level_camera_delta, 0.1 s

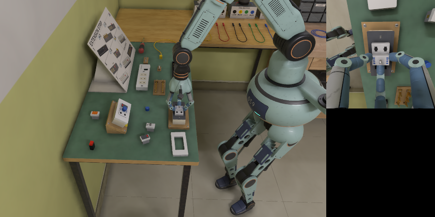R 83 767 881, 1 100 -6, -85 4 53, 26, tips 0 -27 146, 24 13 146, -9 5 145. Base. Camera 1628, 1 66 75, 100 -2 0

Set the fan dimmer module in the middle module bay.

R500500500500500500504t500497500i502501500m498502500
